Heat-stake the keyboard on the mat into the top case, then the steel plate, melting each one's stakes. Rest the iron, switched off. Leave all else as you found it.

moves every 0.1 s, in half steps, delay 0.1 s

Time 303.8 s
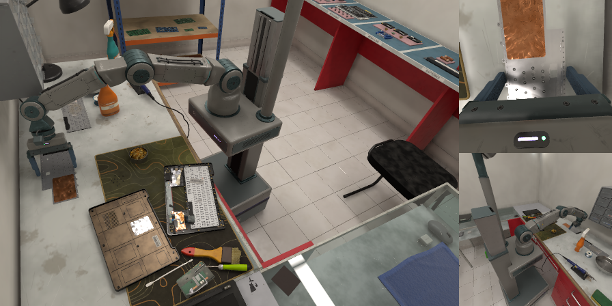C545 R372715421516594470411501455107e438633477

R502510501500504500500
R500510503502508501500
R502510504502516501500
R504512505503522502500
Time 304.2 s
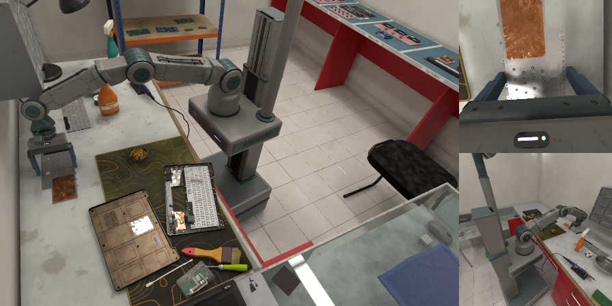C545 R372715422514594469408501461107e439630477

R504512505503526502500
R502512507504528501500
R501514508504528501500
R503514510504528501500
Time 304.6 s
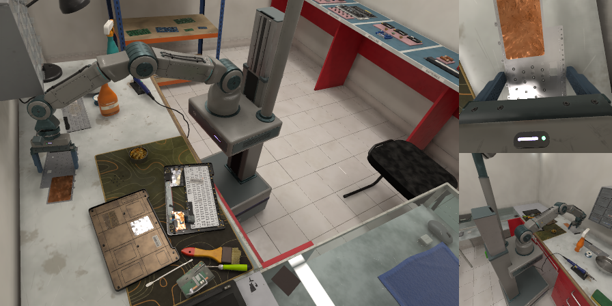C545 R372715423508595469403500477107e441625476

R503514512503528500500
R502514517502528501500
R502514521503528500500
R500514523503530500500
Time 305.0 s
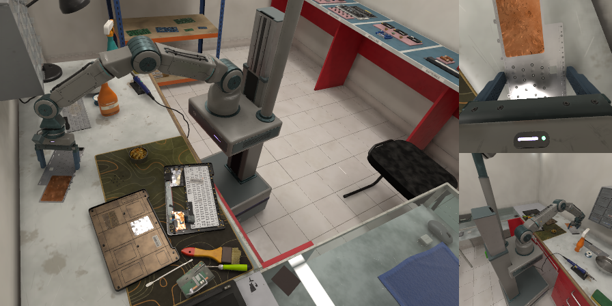C545 R373715426500595470400500500107e445619475

R502514524500530500500
R502514524500528500500
R501514526503526500500
R500516523503524500500
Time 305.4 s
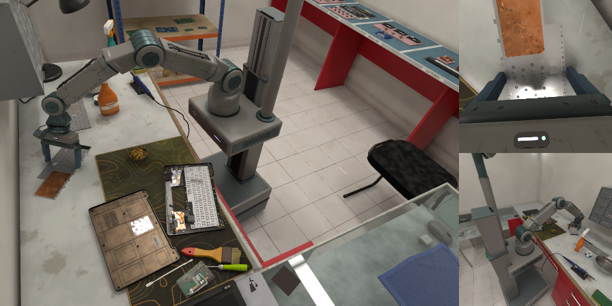C545 R373715431494595471402500521107e448614475

R501516516501518498500
R502516511501512498500
hold
R502516504
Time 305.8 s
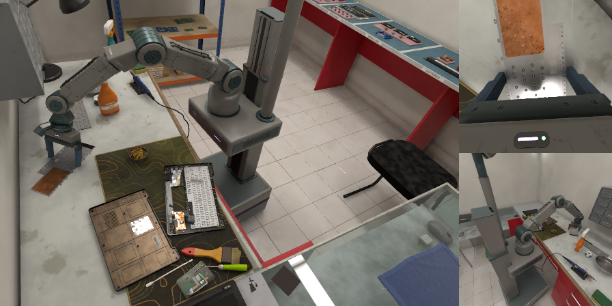C545 R373715433491595472404500530107e449612475

hold
hold
R502516507501506498500
R503516512501510498500
R505516524501518498500
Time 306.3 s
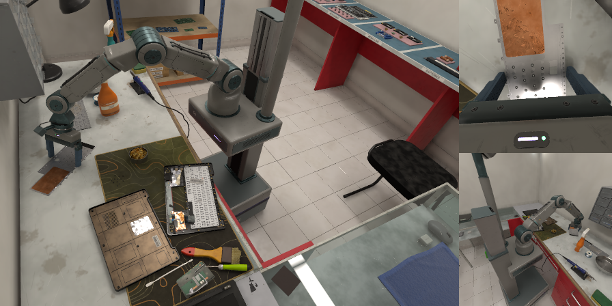C545 R373715434491595472405500531107e449612475

R504516531501524498500
R507516538501528498500
R506516539501530498500
R507516540501530498500
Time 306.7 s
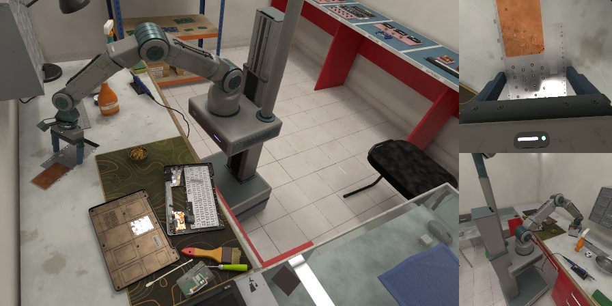C545 R374715441485595474413500549107e452607476

R507516540501530498500
R509516542501530498500
R512516541500530497500
R517518540500528497500
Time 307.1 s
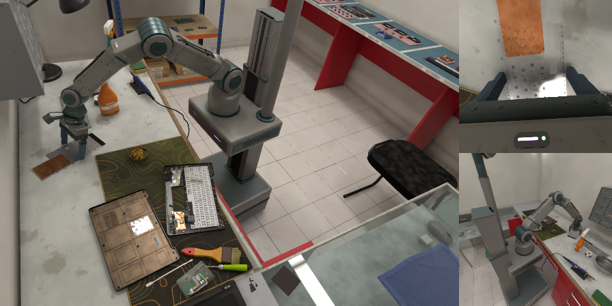C545 R375715448480595477424500565107e454604476

R526518539500524497500
R532518537501522496500
R535518536501520496500
R539518534500518497500
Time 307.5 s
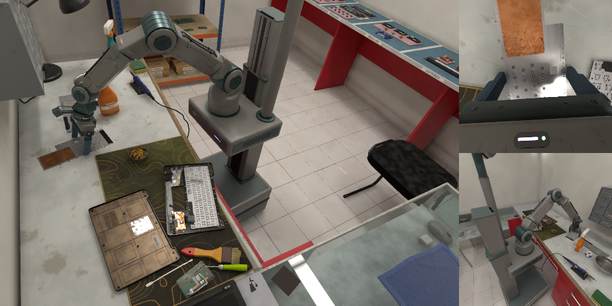C545 R379715457476595481437499578107e458599477

R542518534500516497500
R543518532501514496500
R543518529501512496500
R542518527500512497500
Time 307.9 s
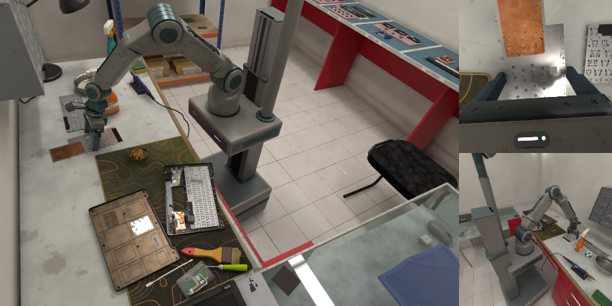C545 R387715464474595484447499585107e463594479

R542520524500510497500
R532520517500506497500
R522520511500504497500
hold
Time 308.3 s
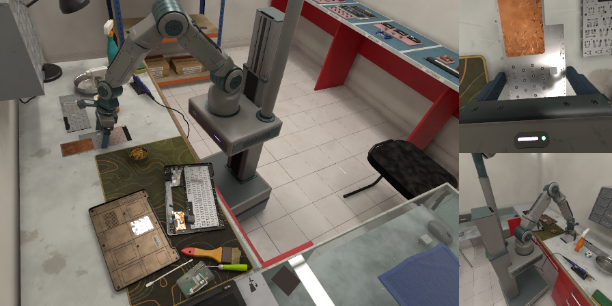C545 R395715469473595486453499588107e466589482

hold
hold
hold
R498520499 B499500501
R497520498 B497500502
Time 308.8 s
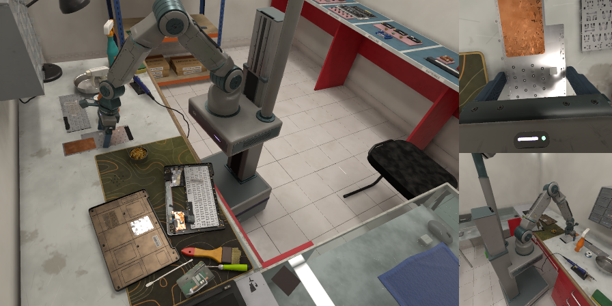C545 R396715470473595487454499589107e466589482

R494520498 B496500503
R492520497500502497500 B495500505
R489520494 B494500506
R488520493 B492500507
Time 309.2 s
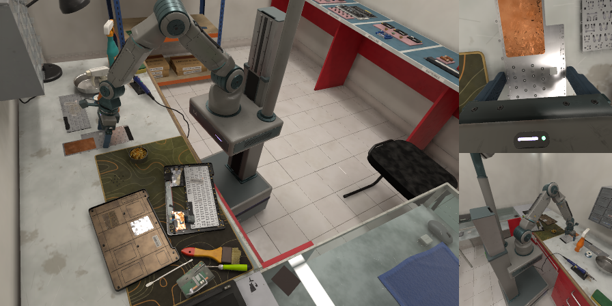C545 R396715469473595487454499589107e468590481

R484520495 B491500507
R481520498500502497500 B490500508
R478520498500504497500 B489500509
R476518499500504497500 B488500510
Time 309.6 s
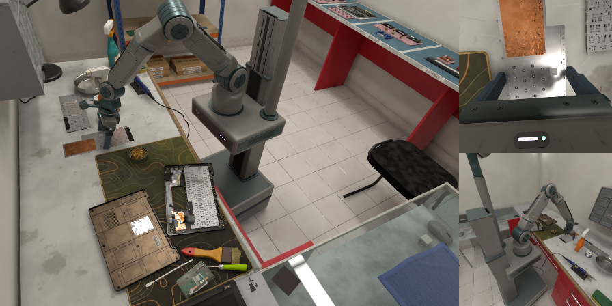C545 R397715468473595486453499588107e471592481

R474518497 B487500510
R471518497500504497500 B486500511
R470518499 B486500512
R467518499500504497500 B485500512
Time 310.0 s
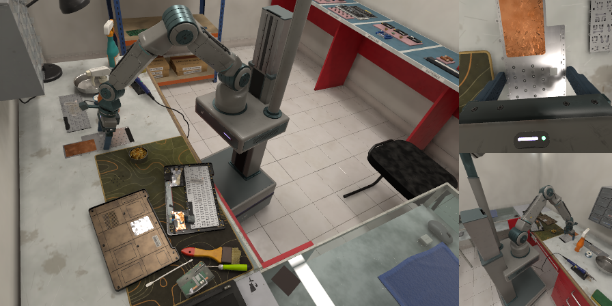C545 R397715467473595486452499588107e474595480

R466518500498504499500 B484500512
R465518501498506499500 B484500513
R465518501 B484500514
R463518499500504497500 B483500514
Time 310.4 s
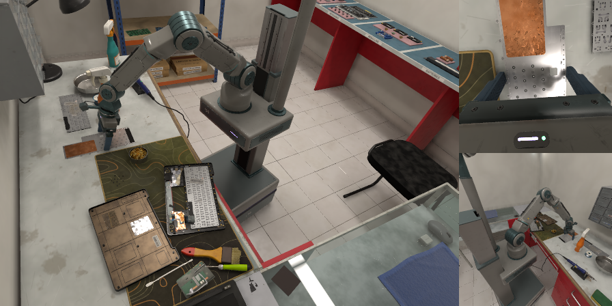C545 R397715466473595486452499588107e479599480

R463518501500506497500 B483500513
R462518502499506499500 B483500513
R462518502499504499500 B483500514
R462518502500504497500 B483500514
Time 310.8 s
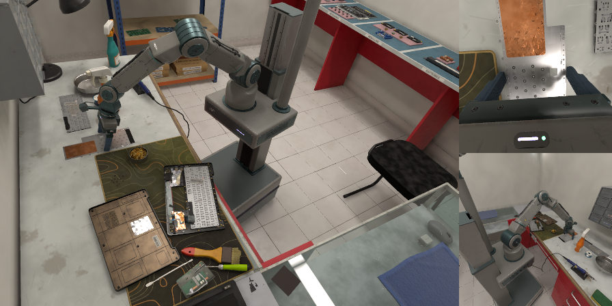C545 R398715465473595486451499587107e484605482

R462518501500506497500 B484500513
R463518502499506499500 B485500513
R465518503499506499500 B485500512
R466518505 B485500512
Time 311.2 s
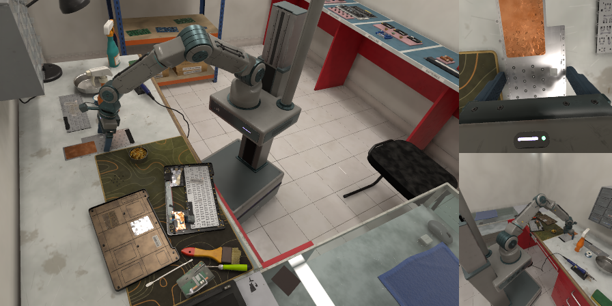C545 R398715464473595486451499587107e487611484

R466518504500504497500 B485500511
R467518505500506497500 B486500511
R470516505499506499500 B487500510
R471516507499504498500 B489500510
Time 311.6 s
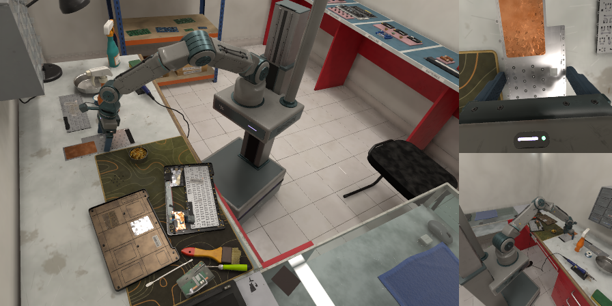C545 R398715464474595486451499587107e489615486

R473516505499504498500 B490500509
R475516505500504497500 B490500507
R478516508500504497500 B491500506
R479516509499504498500 B493500506
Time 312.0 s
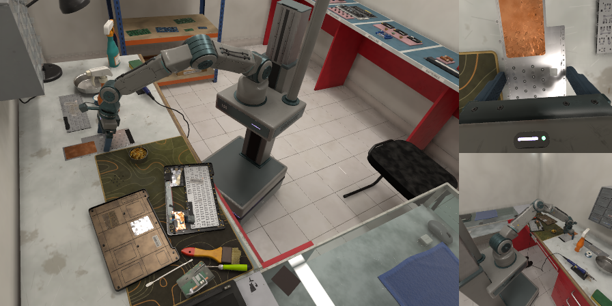C545 R398715465474596486451499587107e491619489

R484516505 B494500505
R487516503499502498500 B495500504
R489516506 B496500502
R491516507500502497500 B498500501
